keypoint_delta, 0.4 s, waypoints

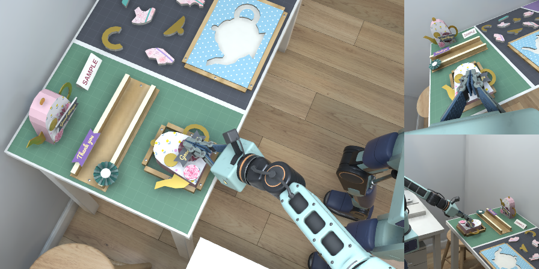R -23 1158 377, -64 60 47, 59 -1 81, 0. Camera 1251, 0 94 33, 100 0 0

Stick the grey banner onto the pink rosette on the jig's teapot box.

R506447491463500450536500550
